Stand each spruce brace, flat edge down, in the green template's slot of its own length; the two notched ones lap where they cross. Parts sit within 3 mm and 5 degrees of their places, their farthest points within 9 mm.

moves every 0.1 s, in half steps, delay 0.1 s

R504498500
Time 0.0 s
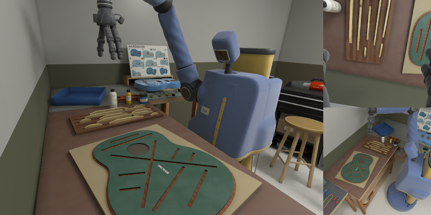C519 R436509455501600501562500422152t500408677i515590678m485590678e495436551

B495502500
B483506500
R507494501 B471511500
B466512500
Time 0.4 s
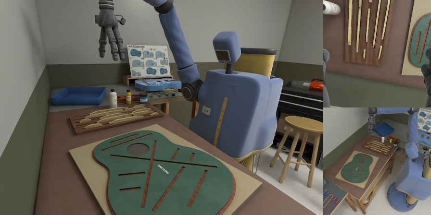C519 R439510457501600501562500422152t500408677i515590678m485590678e498436552

B472510500
B485505501
hold
hold
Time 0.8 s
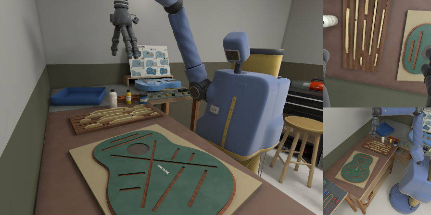C519 R451508460500600500563500422152t500408677i515590678m485590678e509436556

hold
hold
hold
hold
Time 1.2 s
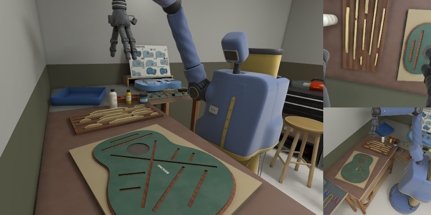C519 R450509460501600501563500422152t500408677i515590678m485590678e509436556

hold
hold
hold
hold
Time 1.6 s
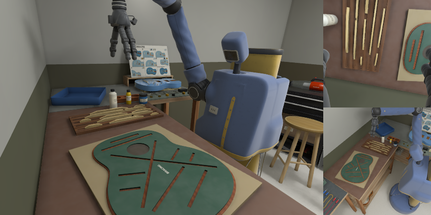C519 R450509460501600501563500422152t500408677i515590678m485590678e509436556

R503500501t500508500i500492500m500492500
R500506504t500512500i500488500m500488500e500500504
R498514508t500511500i500489500m500489500e493502513
R496520514500502500500t500509499i500490499m500490499e482508521
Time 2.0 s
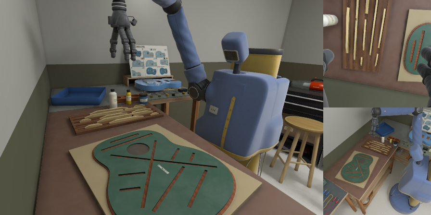C519 R449510460501600501563500422140t500418677i515580679m485580679e509436556

R493532520t500507499i500489499m500489499
R489540522501502502500t500506500i500489500m500489500
R489542522501504502500t500506500i500488500m500488500
R491542521t500507500i500488500m500488500
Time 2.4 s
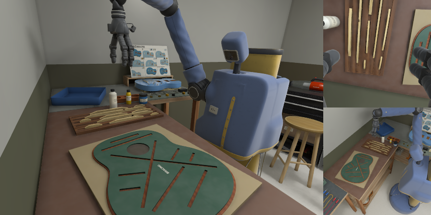C519 R447517465500600501561501421118t500427677i515567678m485567678e504439562

R492542523500502500500t500508500i500488500m500488500
R490542524500502500500t500508500i500488500m500488500
R491542521t500509500i500488500m500488500e469522531
R493544520501502502500t500509500i500488500m500488500e471522530
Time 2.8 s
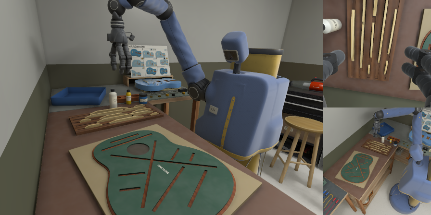C519 R444527470500600501560501420094t500436677i515553678m485553678e497443569

R493544520499504503500t500509500i500488500m500488500e470522528
R492544518t500509500i500488500m500488500
R492544518500502500500t500510500i500488500m500488500
R494544517500502500500t500512500i500488500m500488500
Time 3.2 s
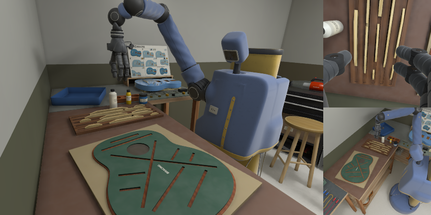C519 R442537474499600501558501419069t500447677i515538678m485538678e492447575

R493546516t500512500i500488500m500488500
R494546515501502502500t500512500i500488500m500488500e460532523
R495546516t500512500i500488500m500488500
R494546515500502500500t500512500i500495500m500495500
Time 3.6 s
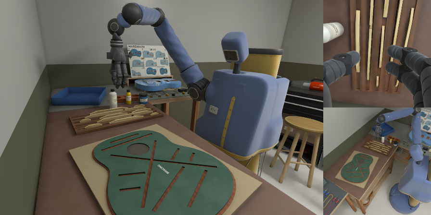C519 R440547477499600502557502418040t500462677i515524678m485524678e485453580

R496548514500502500500t500513500i500495500m500495500
R495548512t500512500e457540517
R497548511t500502499i500496499m500496499e446550519
R496548509500502500500t500509496i500491497m500491497e452546516
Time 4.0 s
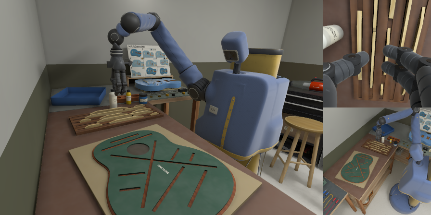C519 R439558480499600502556502417019t500477677i515518678m485518678e478459584

R498548508t500503499i500498499m500498499e466534512
R501546506t500510497i500495498m500495498
R502540503t500513496i500492497m500492497
R501532502t500498502i500504502m500504502
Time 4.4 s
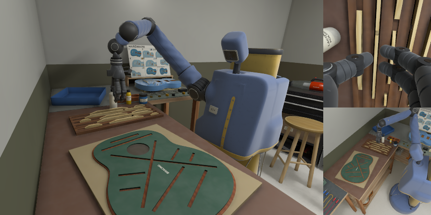C519 R438569482499600502555502417002t500486673i515511675m485511675e469467586

R501520502t500497502i500503501m500503501
R503510501t500493504i500508503m500508503
R503504501
hold
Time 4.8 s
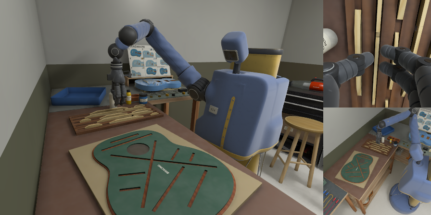C519 R438573482499600502555502417010t500482676i515515677m485515677e468469587

hold
R503496498
hold
hold
R504496500
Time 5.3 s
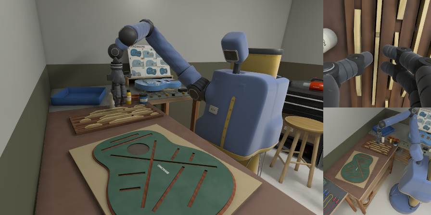C519 R438573482499600502555502417013t500481677i515517678m485517678e467469587

R504494500
hold
R504496500
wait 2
R500516500
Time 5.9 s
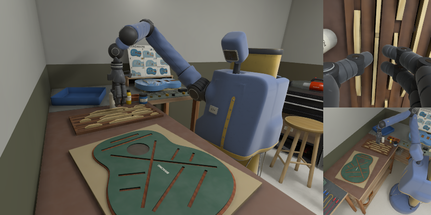C519 R438572482499600502555502417013t500481677i515517678m485517678e468469587

R500532500
R501532502
R501520502e480524505
R503516501e475530505
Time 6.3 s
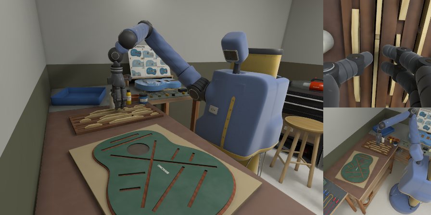C519 R438578482499600502555502417013t500481677i515517678m485517678e464473587

R502518499e474532503
R502514499e480522502
R504508500
R504502500
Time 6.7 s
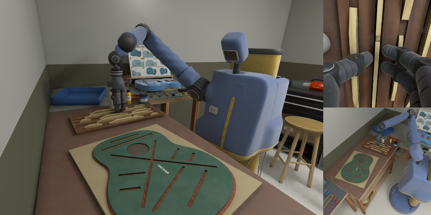C519 R438582482499600502555502417013t500481677i515517678m485517678e461477587

hold
hold
Rt500504500i500496500m500496500
Rt500505500i500495500m500495500
Rt500505500i500495500m500495500
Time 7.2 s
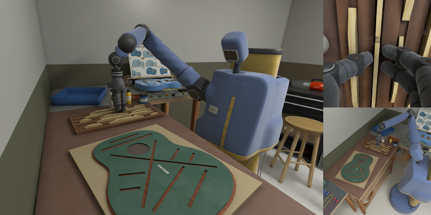C519 R438583482499600502555502417012t500482677i515517678m485517678e461477587

Rt500505500i500495500m500495500
Rt500501500i500499500m500499500
Rt500503498i500497498m500497498
Rt500506497i500496498m500496498
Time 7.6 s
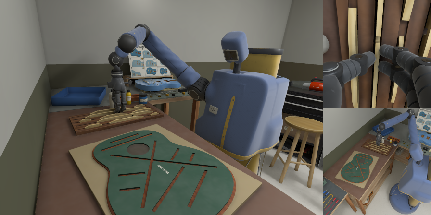C519 R438582482499600502555502417005t500486677i515513679m485513679e461477588

hold
hold
Rm500496499
hold
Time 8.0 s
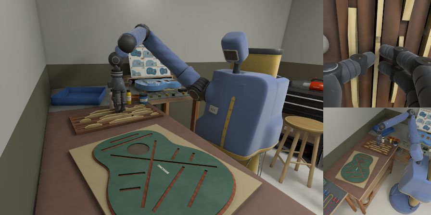C519 R438583482499600502555502417004t500486677i515512678m485512678e461477588

hold
R502488499
R503476498
R508460491500494500500
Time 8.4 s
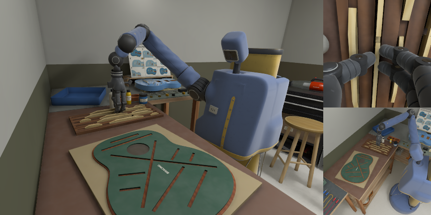C519 R438582482499600502555502417004t500486677i515512678m485512678e461477588

R516450480500486500500
R524452461501476502500e520468466
R532460447501468502500e519466452
R537470440500462500500e514472448
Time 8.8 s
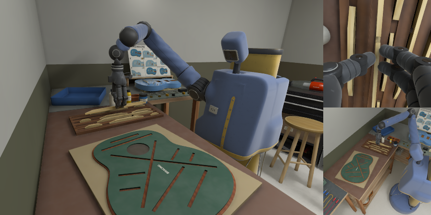C519 R440573478499600502563502422004t500486677i515512678m485512678e464472584

R539478439502460499500e510478448
R536486441500462500500e507482448
R536490438500462500500e506484449
R537494440499460498500e506486449
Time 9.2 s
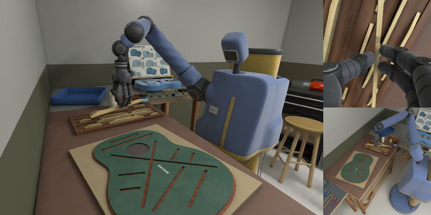C519 R447569465498600502582503443004t500486677i515512678m485512678e467466572

R537496440499460498500e506488449
R537496440500462500500e506488449
R537496440500462500500e507490448
R537498440500462500500e508492449
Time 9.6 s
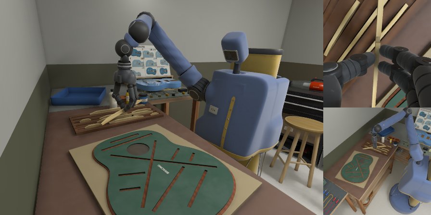C519 R454568452498600502595502468004t500486677i515512678m485512678e470462560

R537498440500460500500e510492448
R537496440500460500500e510490448
R537496440500462500500e513490449
R536496441500462500500e504500450
